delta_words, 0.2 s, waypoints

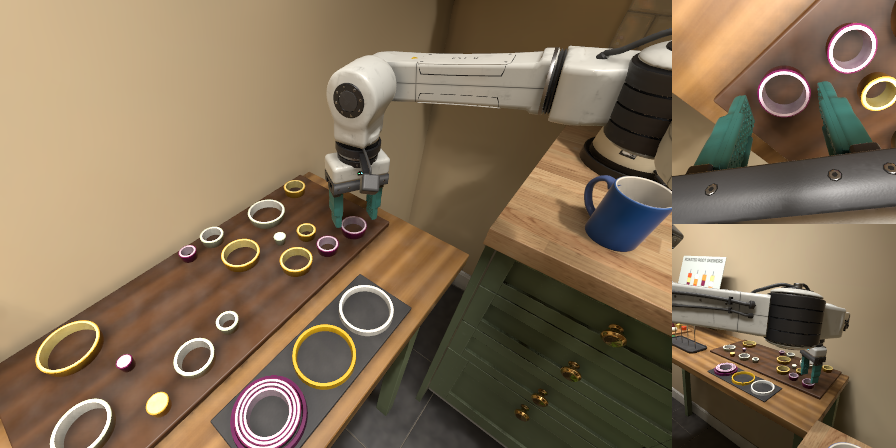R 34 404 450, 0 100 0, -95 0 -32, 58. Base. Camera 460, 0 69 72, 100 0 0

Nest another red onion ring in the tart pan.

R down 10 tipaway 0 B501500500
